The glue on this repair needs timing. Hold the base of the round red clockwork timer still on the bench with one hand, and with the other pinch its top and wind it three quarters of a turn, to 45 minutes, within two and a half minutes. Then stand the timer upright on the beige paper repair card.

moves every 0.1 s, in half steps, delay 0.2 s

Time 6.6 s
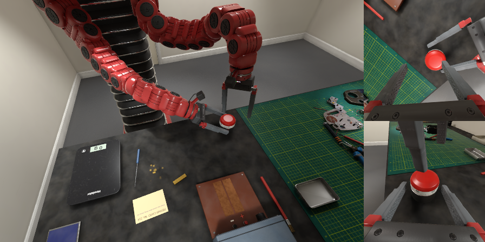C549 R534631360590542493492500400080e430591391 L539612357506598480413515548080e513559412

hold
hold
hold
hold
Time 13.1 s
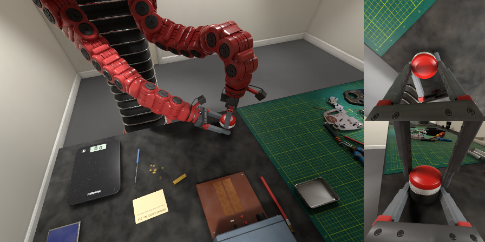C549 R537634360592539492491500400061e433592391 L534626360500600500465500406072e507563401

L496494501
L494474501500496500500e491478496
L496454499496494499500e491462498
L509446484484498499500e507466513
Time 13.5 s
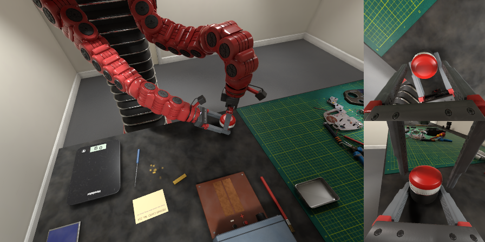C549 R537634360592539492491500400061e433592391 L534625360500600500465500406080e507562401

R496494499 L526450468471506498500e526484529
R490480492500502502500 L543462459462514495500e538502539
R480462482500506502500 L551470457460516492500e541516545
R462440463501512504500 L555474459457514490500e540522547
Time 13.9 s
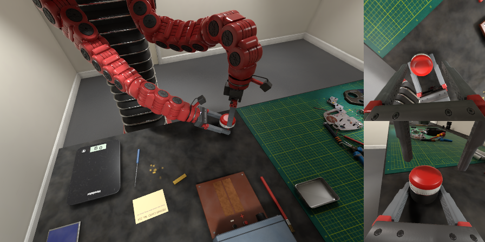C549 R536634360591540492491500400061e433592391 L538617356501599487463488408080e510558405

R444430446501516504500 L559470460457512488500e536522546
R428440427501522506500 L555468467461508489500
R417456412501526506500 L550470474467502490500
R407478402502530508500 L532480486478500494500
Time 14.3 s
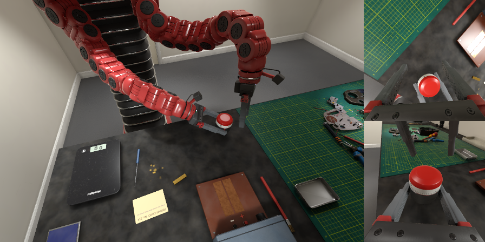C549 R528624351589543484482500402061e425591389 L548613349504593464455470416080e516561412

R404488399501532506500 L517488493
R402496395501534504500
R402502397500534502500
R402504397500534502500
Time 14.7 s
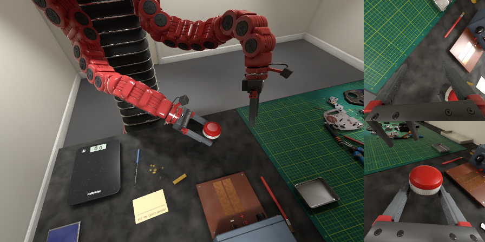C549 R513622335583547469465500406061e415590384 L552610347506590456455463419080e518562415

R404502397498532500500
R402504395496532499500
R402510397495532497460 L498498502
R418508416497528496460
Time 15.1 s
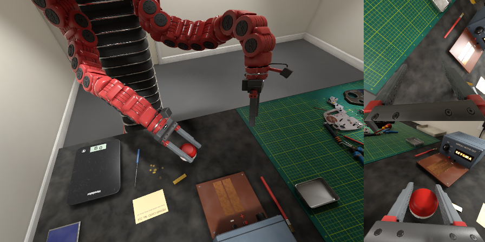C549 R497623317575547454448500415051e406589380 L552610347506589456455463419080e518562415

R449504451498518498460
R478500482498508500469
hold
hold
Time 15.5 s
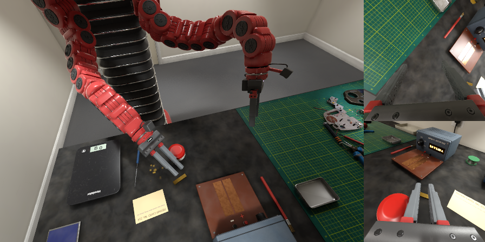C549 R486624306570546445438499421011e402590379 L552610347506589456455463419080e518562415

R498484502500500500516
R496470503500500500540
R496452511502496500540
R494446524503490504540
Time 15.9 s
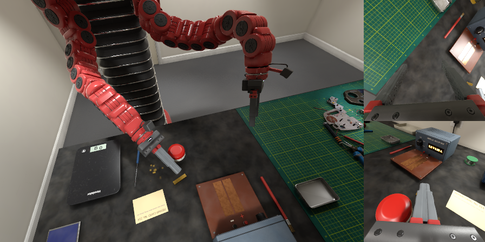C549 R486623306569546444438499422012e402588379 L552610347506589456455463419080e518562415

R495460546505482505540
R496476564505474507539
R494494571506470509500
R496500570505470507500e468498494
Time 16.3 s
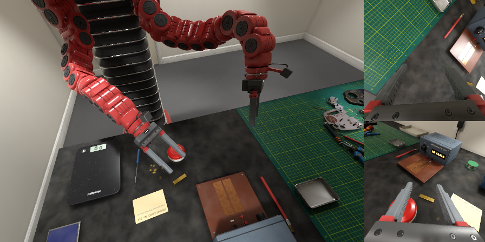C549 R486616311572548449443499418062e398585377 L552610347506589456455463419080e518562415

R493504558505474505500e475500495
R495506546502480502500
R497518527499488496500
R498534513496494491500
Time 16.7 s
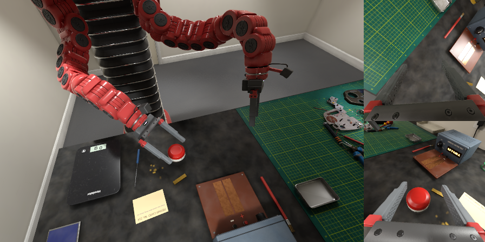C549 R485617322576552463456499410080e393585376 L552610347506589456455463419080e518562415

R499552504495498485500
R498562502492498481500
R498558502493500483500
R498548500493500487500
